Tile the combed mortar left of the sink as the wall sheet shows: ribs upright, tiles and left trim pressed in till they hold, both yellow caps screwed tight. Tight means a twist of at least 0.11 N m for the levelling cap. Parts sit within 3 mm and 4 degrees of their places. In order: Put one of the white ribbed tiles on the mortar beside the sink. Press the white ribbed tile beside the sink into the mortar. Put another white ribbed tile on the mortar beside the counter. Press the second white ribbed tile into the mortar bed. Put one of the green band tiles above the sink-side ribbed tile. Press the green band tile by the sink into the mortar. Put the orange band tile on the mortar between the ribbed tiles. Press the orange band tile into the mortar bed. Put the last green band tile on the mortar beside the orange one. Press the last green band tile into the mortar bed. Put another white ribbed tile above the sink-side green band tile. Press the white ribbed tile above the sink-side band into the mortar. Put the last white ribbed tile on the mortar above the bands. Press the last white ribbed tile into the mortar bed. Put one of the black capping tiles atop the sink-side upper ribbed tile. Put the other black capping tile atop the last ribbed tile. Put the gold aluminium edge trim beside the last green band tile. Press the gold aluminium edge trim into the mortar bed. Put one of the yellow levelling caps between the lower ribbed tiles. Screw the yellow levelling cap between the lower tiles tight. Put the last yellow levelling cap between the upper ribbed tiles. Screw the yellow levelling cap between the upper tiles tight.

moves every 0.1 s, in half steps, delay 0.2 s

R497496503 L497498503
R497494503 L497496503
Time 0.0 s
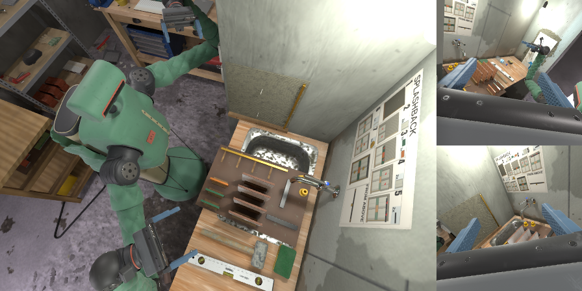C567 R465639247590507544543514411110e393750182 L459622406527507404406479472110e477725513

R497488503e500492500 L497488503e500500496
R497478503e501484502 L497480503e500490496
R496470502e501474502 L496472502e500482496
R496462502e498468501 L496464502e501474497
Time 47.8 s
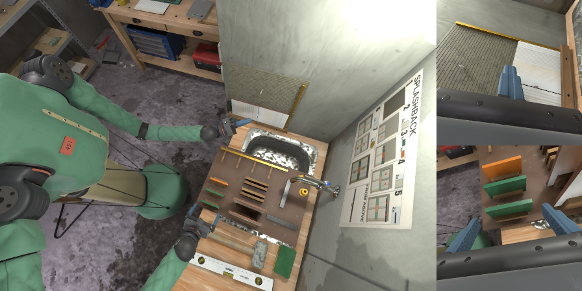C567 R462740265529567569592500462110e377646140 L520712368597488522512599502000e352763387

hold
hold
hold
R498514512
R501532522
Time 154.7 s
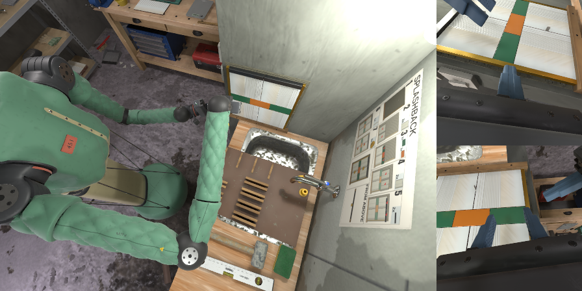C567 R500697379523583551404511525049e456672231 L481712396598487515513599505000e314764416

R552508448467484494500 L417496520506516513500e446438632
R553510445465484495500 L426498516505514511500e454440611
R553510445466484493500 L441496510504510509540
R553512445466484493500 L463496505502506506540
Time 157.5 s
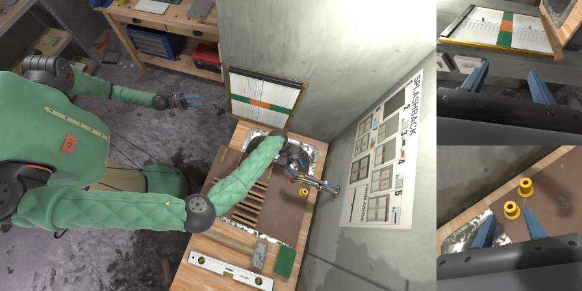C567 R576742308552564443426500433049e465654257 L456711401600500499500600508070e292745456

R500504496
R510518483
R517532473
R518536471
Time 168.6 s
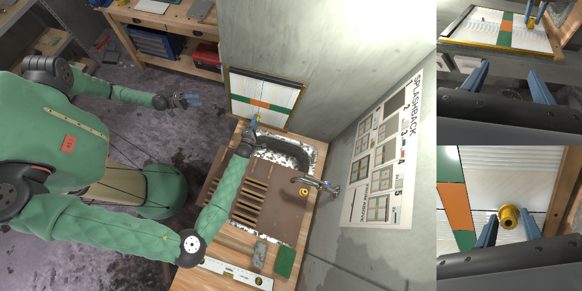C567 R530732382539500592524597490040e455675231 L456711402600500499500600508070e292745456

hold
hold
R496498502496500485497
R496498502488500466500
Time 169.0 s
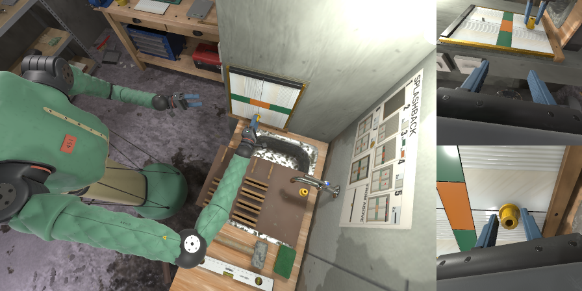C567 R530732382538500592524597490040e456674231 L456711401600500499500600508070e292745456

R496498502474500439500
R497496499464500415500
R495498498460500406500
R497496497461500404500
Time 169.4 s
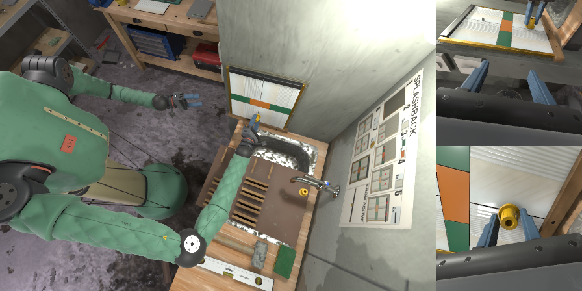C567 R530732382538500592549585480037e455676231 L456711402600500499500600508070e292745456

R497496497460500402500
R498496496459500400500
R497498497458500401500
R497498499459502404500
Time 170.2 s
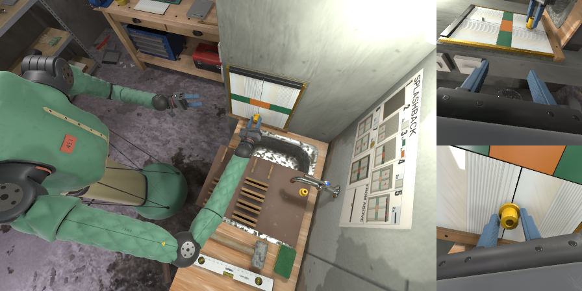C567 R529732383538500592577445468037e446693228 L456711402600500499500600508070e292745456

R499496498476500443500
R497498499492500482500
hold
R497498497501500502482
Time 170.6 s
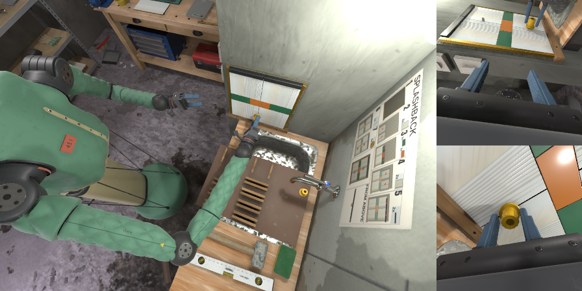C567 R530732382538500592529405488037e442700228 L456711401600500499500600508070e292745456

R497496497
hold
hold
hold
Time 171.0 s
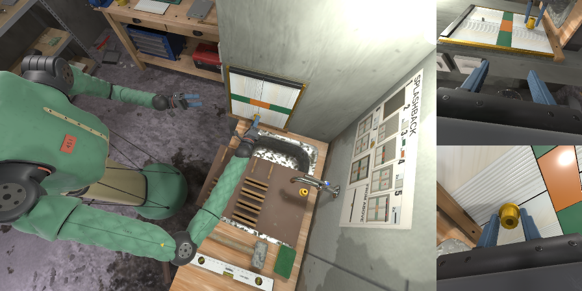C567 R530732382538500593528405489033e442700228 L456711402600500499500600508070e292745456

hold
R497496499500500500492
Re510490509
R497496499502500506500
R497496499517500540500
R497496499533500577500
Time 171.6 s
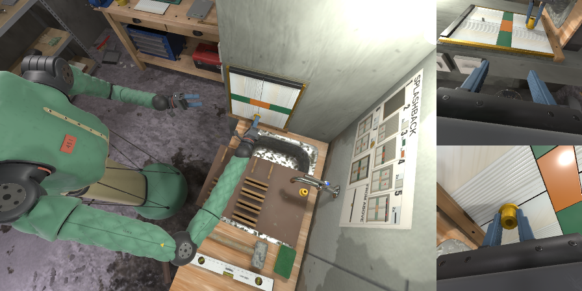C567 R530732382538500592528405488025e443699228 L456711401600500499500600508070e292745456

R497496499539500592500
R497496499541500596500
R497496499540500594500
R497496499541500596500
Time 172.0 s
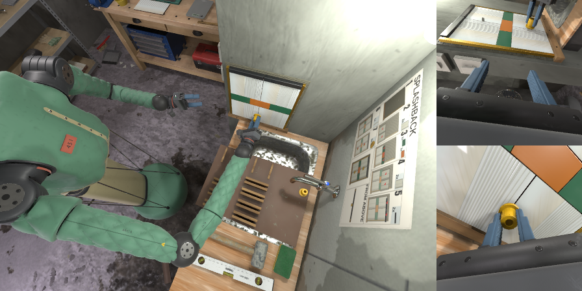C567 R530732382538500592569433472025e446693228 L456711402600500499500600508070e292745456

R497496499541500596500
R497496499541500596500
R497498499540500594500
R497498499541498596500
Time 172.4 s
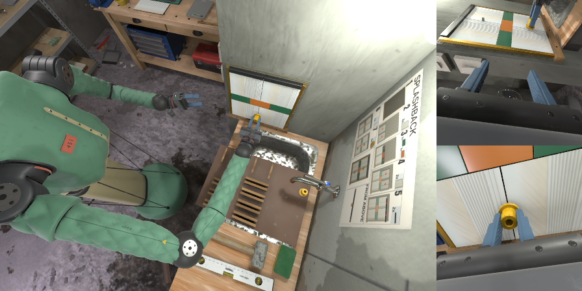C567 R530732382538500592592506462025e451684229 L456711402600500499500600508070e292745456

R497496499538498595500
R497498499540498598500
R497498499541500596500
R497496499541500596500
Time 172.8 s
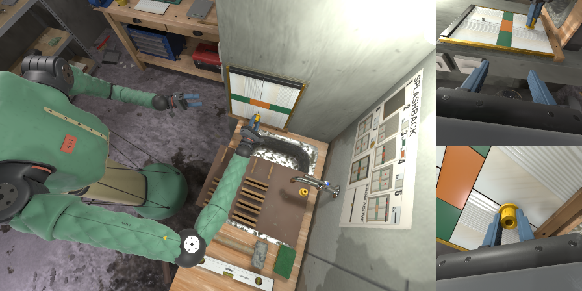C567 R530732383538500592561575475025e455676231 L456711402600500499500600508070e292745456

R497496499541498596500
R497498499541498596500
R497498499541500596500
R497498499542500597500
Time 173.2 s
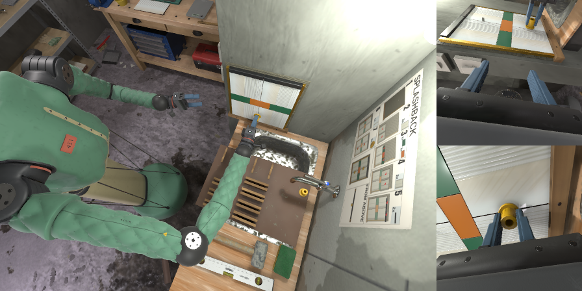C567 R530732383538500592494600503025e457670233 L456711401600500499500600508070e292745456

R497498499541500596500
R497498499537500586514
R497498499524500555512
R497498497509500520500
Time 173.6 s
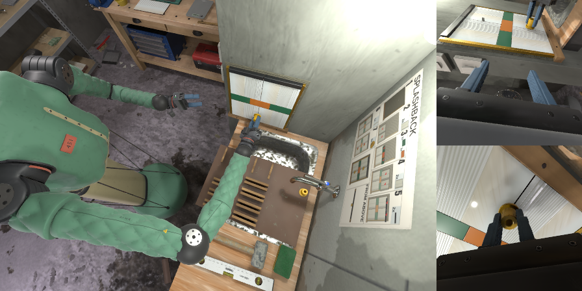C567 R530732383538500592430565529025e459667235 L456711402600500499500600508070e292745456

hold
R497496499
R497494499500500500500
R497496499497500493500
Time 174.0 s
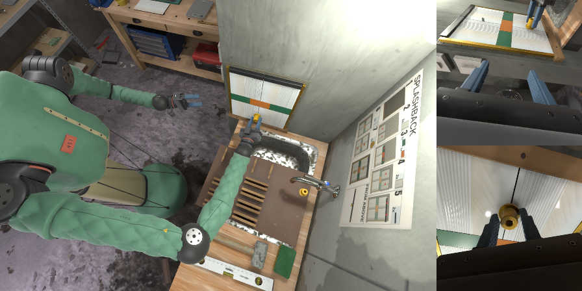C567 R530732383539500592417543535037e459666235 L456711401600500499500600508070e292745456

R497496499482500458500e504500514
R497496499466500421500
R497496497458500403500
R497498497457500399500
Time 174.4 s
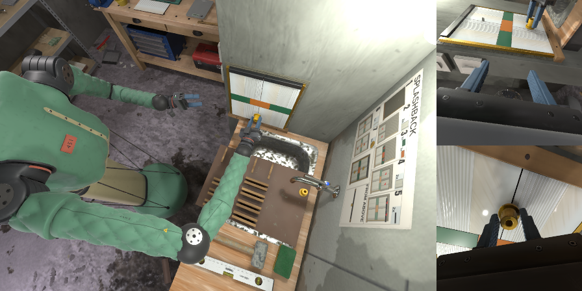C567 R530732383538500592423555532037e459666235 L456711402600500499500600508070e292745456

R498496496460500402500
R498496496459500400500
R497496497457500399500
R497496499458500401500e496518506
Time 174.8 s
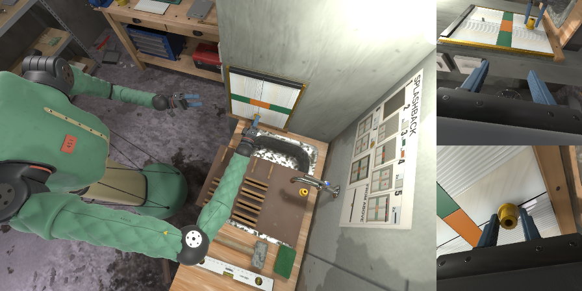C567 R530732383538500592483598507037e458670234 L456711401600500499500600508070e292745456

R497496499459500398500
R497496499460500402500
R498498496458500403500
R497496497460500402500
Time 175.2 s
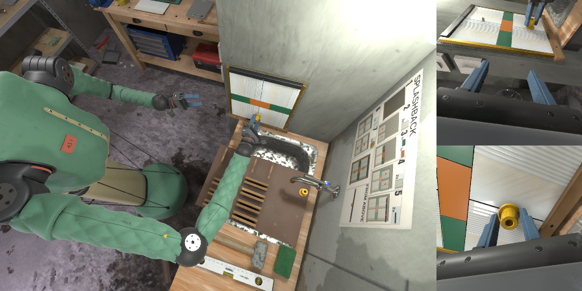C567 R530732383538500593556579477037e456675232 L456711402600500499500600508070e292745456

R497496497459500398500
R497498497459500400500
R497496499459500400500
R497496499460500402500
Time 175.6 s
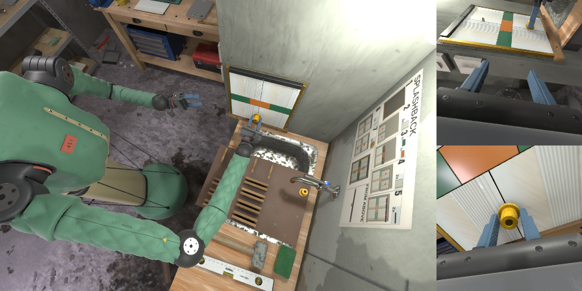C567 R530732383538500593592510462037e452682230 L456711401600500499500600508070e292745456

R497498497458502401500
R497496497458502403500
R497498497459500400500
R497496499459500400500
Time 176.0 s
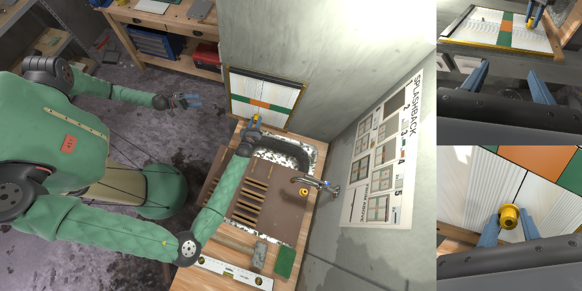C567 R530732383538500592569434472037e447691229 L456711402600500499500600508070e292745456

R497498499458500403500
R497496499458500403500e483532512
R497496497461500404500
R497498497464500411500
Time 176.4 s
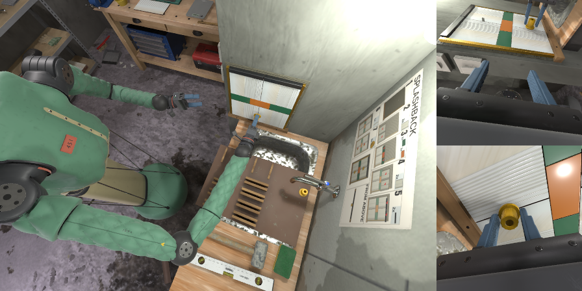C567 R530732383538500592502400499037e443700229 L456711401600500499500600508070e292745456

R499496498475500441500e500504511
R497496499491500478500
hold
R497498497501500502482
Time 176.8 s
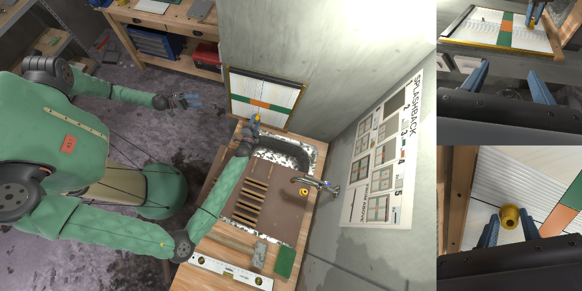C567 R530732383538500592444420523037e439705229 L456711401600500499500600508070e292745456

hold
R497496499
Re508492509
hold
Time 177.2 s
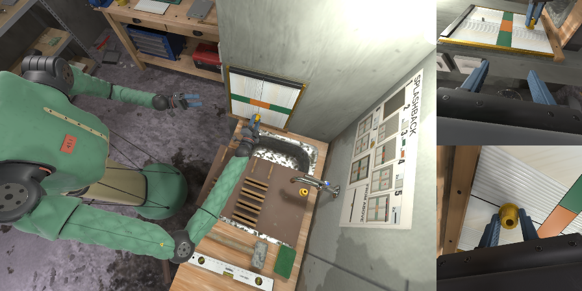C567 R530732383538500592443421524026e440705229 L456711402600500499500600508070e292745456

hold
R497498499517500540490
R497498499535500583500
R497498499542500599500
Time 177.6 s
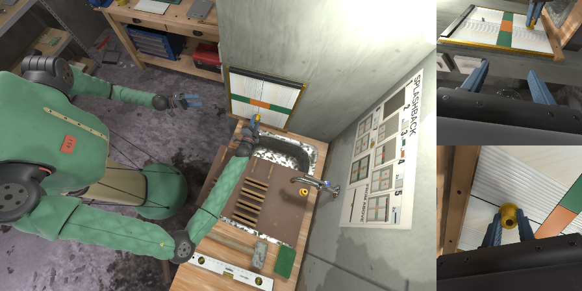C567 R530732383538500592443421524026e440704229 L456711401600500499500600508070e292745456

R497498499543500601500
R497498499543500601500
R497496499543500601500
R497496499542500599500
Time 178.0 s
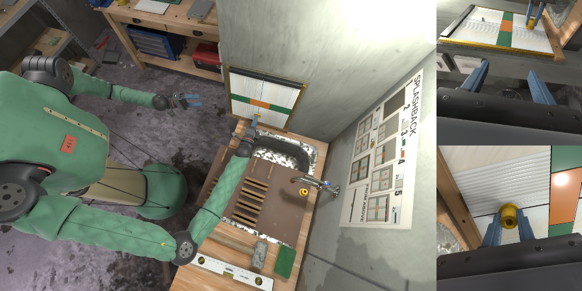C567 R530732383538500592507400497025e444697229 L456711401600500499500600508070e292745456

R497496499543500601500
R497496499542500599500
R497496499543498601500
R497496499542498599500
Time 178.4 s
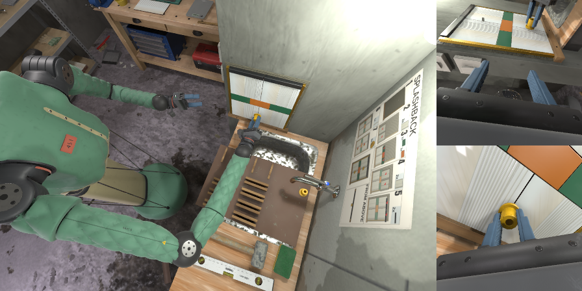C567 R530732383538500592572438470025e449688229 L456711402600500499500600508070e292745456

R497496499543500601500
R497496499542498599500
R497496499542498597500
R497496499542498599500
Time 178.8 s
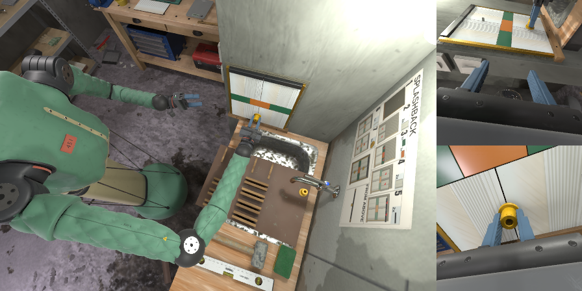C567 R530732383539500592591516462025e454679231 L456711402600500499500600508070e292745456

R497496499542498599500
R497496499542498597500
R497496499542498597500
R497496499542498597500
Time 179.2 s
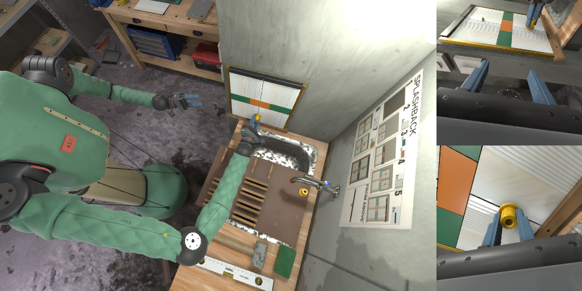C567 R530732383539500592551584479025e457672233 L456711402600500499500600508070e292745456

R499496498543498601500
R499498498542498599500
R497498499542498599500
R497498499542500599500
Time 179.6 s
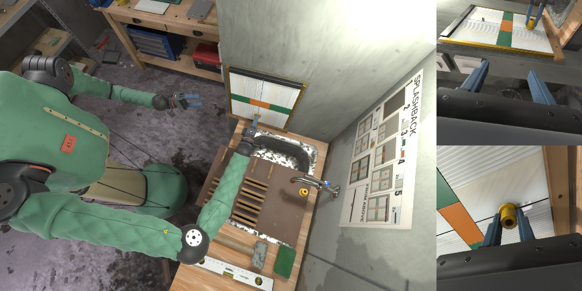C567 R530732383539500592478597509025e459668235 L456711402600500499500600508070e292745456

R497498499539500592515
R497498499524498557511e509486522
R497498499508500518500
hold
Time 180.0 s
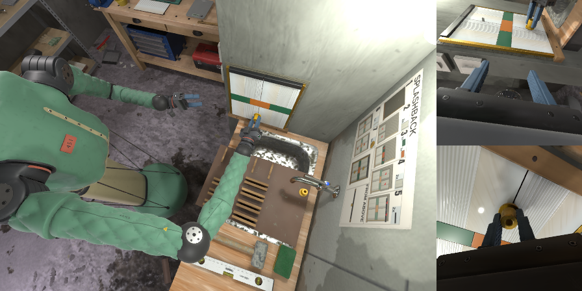C567 R530732383539500592420551533025e460665236 L456711401600500499500600508070e292745456

R497496497
hold
R497496497497498493500
R497496499482500458500
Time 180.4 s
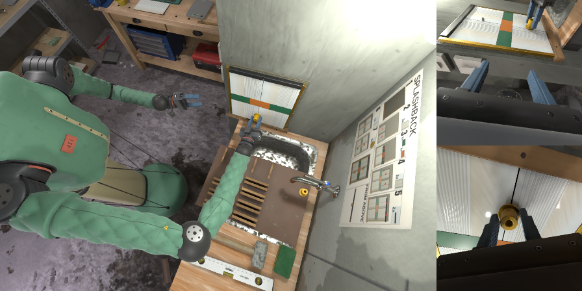C567 R530732383539500592416542535036e460664237 L456711402600500499500600508070e292746456

R497496499468500420500
R497498497460500402500
R499496498458500401500e499512509
R497498497458500401500
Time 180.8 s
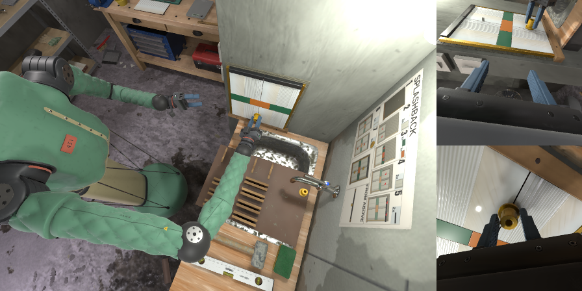C567 R530732383538500592434570527036e460665236 L456711402600500499500600508070e292746456

R497496499459500400500
R497496497459500400500
R497496499458500403500
R497496499458500401500
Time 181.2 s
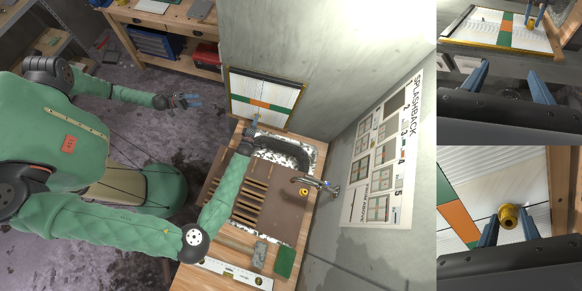C567 R530732383538500593504600499036e458668235 L456711402600500499500600508070e292746456

R497496497459500400500e493524505
R497496497460500402500
R497498497459500400500
R497498497459500398500
